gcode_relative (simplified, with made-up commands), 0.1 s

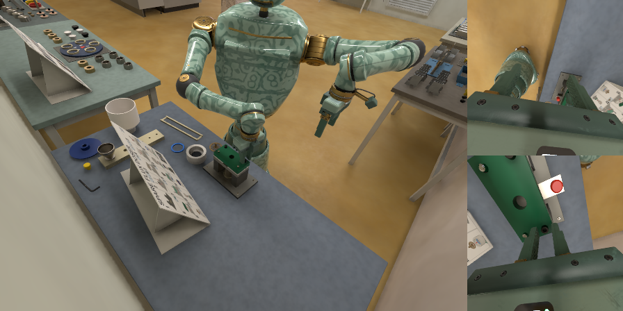R 483 55 143, 0 0 -100, -77 64 0, 24. L 435 300 328, 0 0 -100, 86 -51 0, 81. Base. Camera 1089 104 792, -68 -11 -73, -23 97 7

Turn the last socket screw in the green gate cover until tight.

T1 G91 G1 X0.4 Y0.1 Z0.1 A0.0 B0.1 C4.9 S0.0
